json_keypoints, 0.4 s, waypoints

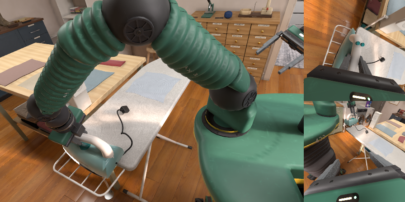R 410 -28 1119, -27 77 -58, 76 55 36, 110. L 48 684 1025, 38 19 -90, 91 -25 33, 29. Base. Camera -333 318 1505, 76 18 -62, 14 -98 -11
{"right": {"points": [442.3, -119.9, 1188.6, 360.5, -63.5, 1095.0, 458.8, 7.4, 1142.2]}, "left": {"points": [1.6, 662.0, 1134.0, 70.0, 678.1, 1033.6, 25.2, 690.4, 1017.2]}, "base": [0.0, 0.0, 0.000]}

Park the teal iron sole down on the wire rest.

{"right": {"points": [443.1, -121.3, 1187.9, 361.5, -64.7, 1094.4, 459.7, 6.0, 1141.8]}, "left": {"points": [-31.6, 685.9, 1126.9, 23.4, 703.1, 1021.2, 5.4, 709.6, 1014.8]}, "base": [0.5, -0.5, 0.000]}
